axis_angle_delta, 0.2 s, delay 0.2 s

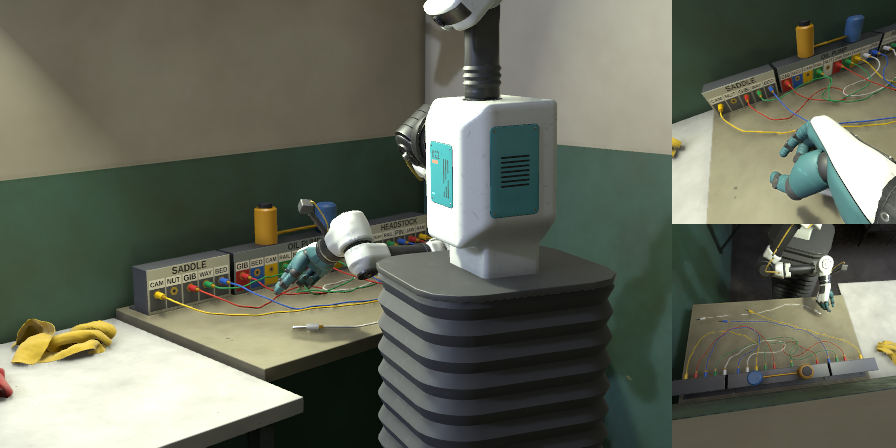R 255 -407 919, 68 -15 -72, -28 -96 -7, 12, tips 15 27 125, 15 66 125, 6 43 74, -10 40 66, -21 39 60. Base. Camera 787 1440 1442, -33 -92 -20, -94 34 -1

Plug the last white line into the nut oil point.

position: 0.0 0.5 0.2; rotation: -0.96 -0.09 -0.25 0.2; thumb: 0.0 -0.1 0.0; index: 0.0 0.0 0.0; middle: 0.0 0.0 0.0; ring: 0.0 0.0 -0.1; little: 0.0 0.0 0.0
base: 1.6 4.4 -9.0
